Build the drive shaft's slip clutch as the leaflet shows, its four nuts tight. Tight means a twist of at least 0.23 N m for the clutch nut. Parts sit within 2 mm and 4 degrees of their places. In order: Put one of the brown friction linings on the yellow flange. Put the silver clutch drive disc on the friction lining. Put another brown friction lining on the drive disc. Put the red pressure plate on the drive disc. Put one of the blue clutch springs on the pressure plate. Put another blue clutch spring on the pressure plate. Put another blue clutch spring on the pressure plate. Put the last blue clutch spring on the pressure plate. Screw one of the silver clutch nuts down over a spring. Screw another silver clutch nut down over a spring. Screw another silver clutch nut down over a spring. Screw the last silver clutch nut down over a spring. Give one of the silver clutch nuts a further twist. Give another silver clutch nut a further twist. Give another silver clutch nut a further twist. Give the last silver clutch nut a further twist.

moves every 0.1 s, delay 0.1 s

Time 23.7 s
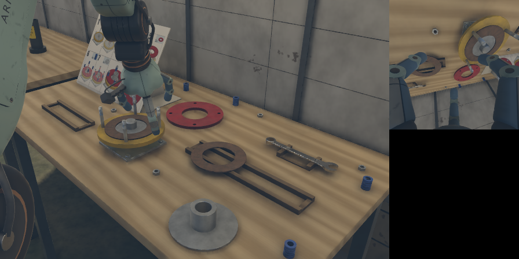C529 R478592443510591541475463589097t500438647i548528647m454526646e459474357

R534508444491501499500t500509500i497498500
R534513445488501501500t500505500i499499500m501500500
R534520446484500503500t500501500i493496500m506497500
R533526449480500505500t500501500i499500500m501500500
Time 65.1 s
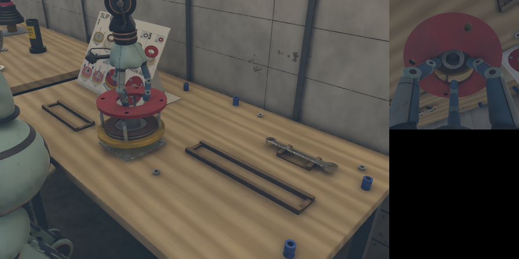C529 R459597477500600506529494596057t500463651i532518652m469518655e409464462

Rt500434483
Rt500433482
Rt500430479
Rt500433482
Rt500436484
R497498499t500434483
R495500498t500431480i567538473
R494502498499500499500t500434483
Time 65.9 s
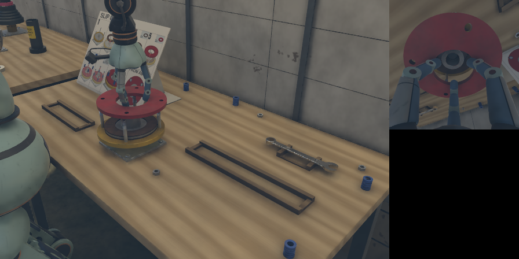C529 R459597477500600506529494596057t500463651i532518652m469518655e409464462

R495502498t500433482
R496503499t500430480i568539473
R498502499500499500500t500433482
R499502499t500436484
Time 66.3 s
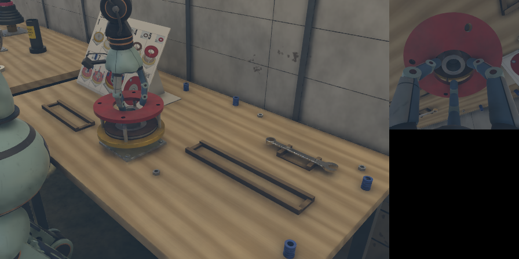C529 R457600477501600505529495596057t500463651i532518651m469518655e410465463

R500503500t500435483
R500503500t500431480
R500503500t500434483m429544464
R499502499t500434482
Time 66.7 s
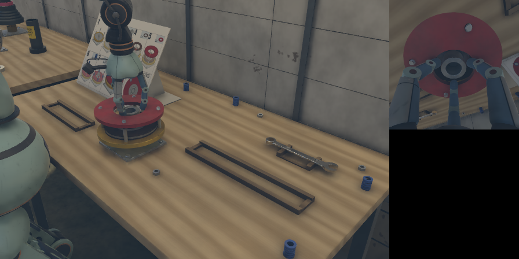C529 R457603477501600505528495596057t500463651i532518652m469518655e413466464

R499503499t500430480
R499503500t500434482
R499504500t500436484
R499505500t500434483
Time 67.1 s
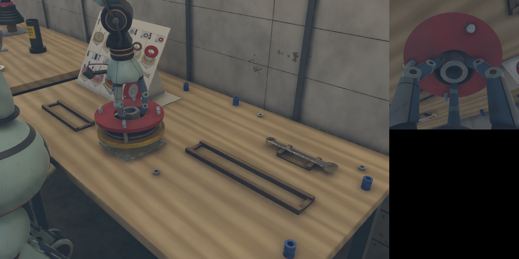C529 R456607476501600505528495596057t500463651i532518652m469518655e416467465

R499506499t500431481
R500506499t500434483
R499505500t500433482
R499501500t500429479
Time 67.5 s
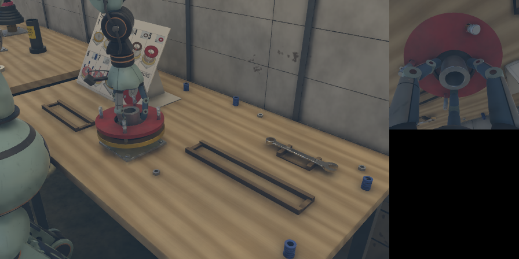C529 R456611476501600505528495596057t500464651i532518652m469518655e421470466

Rt500434482
Rt500437483i566537472
R507506500499501498500t500471488i501501499
Rt500508506i480489515
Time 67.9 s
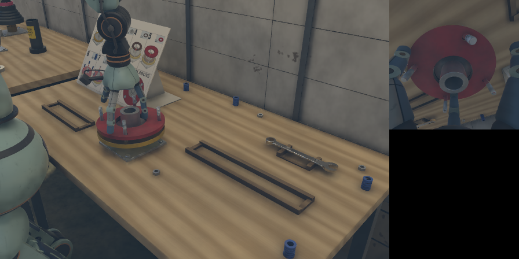C529 R453610476500600505528495596142t500404638i594554630m453528655e419469466

Rt500517510i477487516
Rt500514508i485492509m444532465
Rt500508504i493496504m444531465
hold
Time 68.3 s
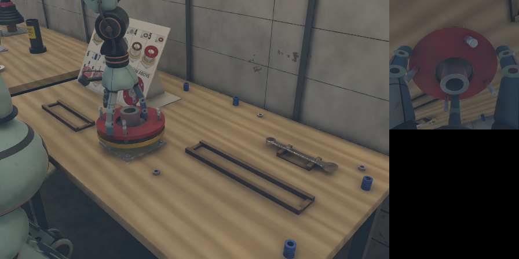C529 R453611476501600505528495596135t500414645i574543645m454530655e419469466

Rt500505501i495497501m455523478
Rt500514501i489493501m481508492
Rt500514500i490494500m488504494
Rt500513500i491495500m493501496
